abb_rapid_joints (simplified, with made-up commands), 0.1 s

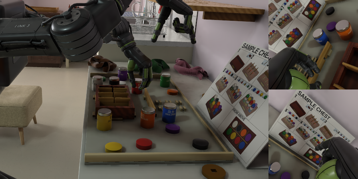R joints 97 34 -61 84 -116 98 -137, 580 -182 1072, 0 0 -100, 100 0 0, 72, tips 15 -12 123, 15 105 124, 6 43 75, -10 40 66, -21 39 60. L joints 74 25 -69 101 56 -77 36, 512 2 870, -1 0 -100, -82 57 1, 16, tips 15 -31 124, 24 -63 126, 6 -62 125, -10 -41 65, -21 -40 59. Torso joints 306. Base. Camera 347 -1031 1208, 14 94 -32, 99 -12 6
T_ROB_R: MoveAbsJ [97.0,33.5,-60.8,84.4,-116.0,98.0,-137.5], v10, fine, tool0;
T_ROB_R: g_MoveTo 71.6;
T_ROB_R: Set_thumb [15.1,-12.3,123.0];
T_ROB_R: Set_index [15.1,105.4,123.7];
T_ROB_R: Set_middle [6.0,43.3,74.6];
T_ROB_R: Set_ring [-10.3,39.9,65.9];
T_ROB_R: Set_little [-21.4,38.8,59.6];
T_ROB_L: MoveAbsJ [73.6,24.9,-68.5,100.9,56.3,-76.6,36.3], v10, fine, tool0;
T_ROB_L: g_MoveTo 15.9;
T_ROB_L: Set_thumb [15.0,-31.5,124.1];
T_ROB_L: Set_index [24.3,-62.5,125.8];
T_ROB_L: Set_middle [6.3,-62.3,125.2];
T_ROB_L: Set_ring [-10.1,-41.1,64.9];
T_ROB_L: Set_little [-21.4,-39.7,58.5];
Set_torso [305.9];
Set_base [0.0,0.0,0.0];

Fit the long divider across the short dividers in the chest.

T_ROB_R: g_MoveTo 71.9;
T_ROB_R: Set_thumb [14.9,-11.9,123.1];
T_ROB_R: Set_index [15.4,105.7,124.2];
T_ROB_R: Set_middle [6.0,43.8,74.6];
T_ROB_R: Set_ring [-10.4,40.0,65.8];
T_ROB_R: Set_little [-20.9,38.7,60.0];
T_ROB_L: MoveAbsJ [74.7,18.5,-70.1,96.9,46.9,-84.1,53.0], v300, fine, tool0;
T_ROB_L: g_MoveTo 16.2;
T_ROB_L: Set_index [24.3,-62.4,125.8];
T_ROB_L: Set_middle [6.3,-63.1,125.5];
T_ROB_L: Set_ring [-10.1,-40.1,65.5];
T_ROB_L: Set_little [-21.6,-39.6,58.3];
Set_base [-0.1,0.1,0.0];
